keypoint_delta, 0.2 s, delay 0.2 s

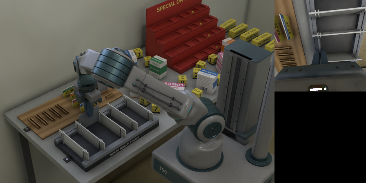R -183 1030 1287, 0 100 1, 69 0 -72, 3. Base. Camera 1115, 0 58 81, 100 0 0

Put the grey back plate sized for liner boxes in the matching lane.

R500510500503499496497499503 B500500500
